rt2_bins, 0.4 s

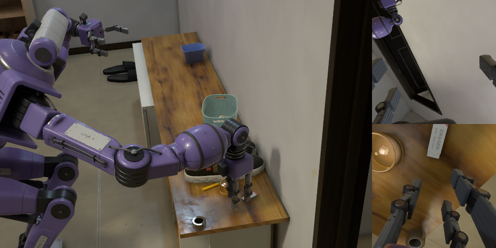R 789 -270 467, 0 1 -100, 45 -89 -1, 40. L 464 324 834, 75 -66 -7, 67 73 14, 128. Camera 510 -1482 1485, 9 86 -51, 99 -15 -7

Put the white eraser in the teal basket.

0 163 152 134 127 127 125 175 128 128 128 128 128 128 0
